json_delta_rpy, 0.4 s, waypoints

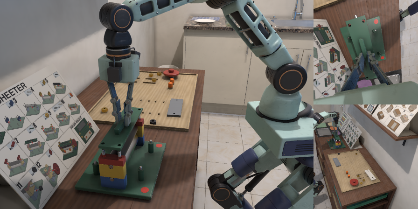R 583 134 174, 0 1 -100, -96 29 0, 13. Base. Camera 550 827 548, -8 -90 -44, -100 10 -1

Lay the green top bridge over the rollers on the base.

{"arm": {"position": {"x": 0.9, "y": -0.5, "z": -8.4}, "rotation": {"roll": -1.1, "pitch": -0.4, "yaw": 0.0}, "grip": 0.00}, "base": {"forward": -0.2, "left": 0.1, "turn_left": 0.0}}
